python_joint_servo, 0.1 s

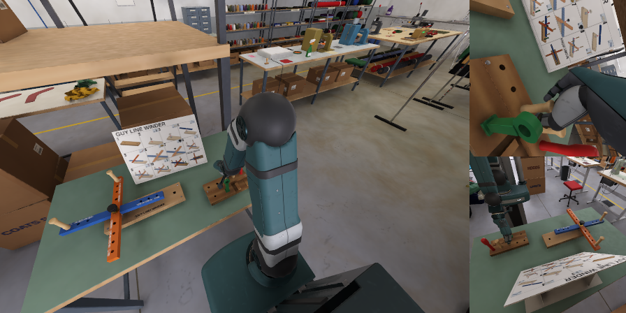R joints 4 17 140 -17 -28, 492 -29 84, 10 -29 -95, 95 32 0, 17, tips 15 25 124, 15 69 125, 7 44 74. Torso joints 651. Base. Head -25 47. Camera 12 139 753, 62 -29 -73, -43 -90 0
arm.servo_j([0.061, 0.301, 2.436, -0.301, -0.495])
arm.gripper.move(0.017)
arm.move_thumb(0.015, 0.025, 0.124)
arm.move_index(0.015, 0.069, 0.125)
arm.move_middle(0.007, 0.044, 0.074)
torso.move(0.651)
base.move(0.000, 0.000, 0.000)
head.move(-0.445, 0.815)

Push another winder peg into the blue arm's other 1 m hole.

arm.gripper.move(0.010)
arm.move_thumb(0.015, 0.029, 0.124)
arm.move_index(0.015, 0.064, 0.125)
head.move(-0.442, 0.815)
